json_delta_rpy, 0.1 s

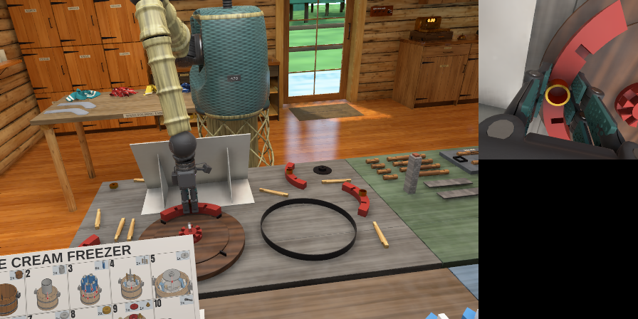R 694 -213 58, 0 0 -100, 100 1 0, 30. Base. Camera 1705 -115 696, -90 7 -43, 10 99 -5

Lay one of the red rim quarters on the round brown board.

{"arm": {"position": {"x": -0.4, "y": -0.2, "z": -1.8}, "grip": 0.22}}
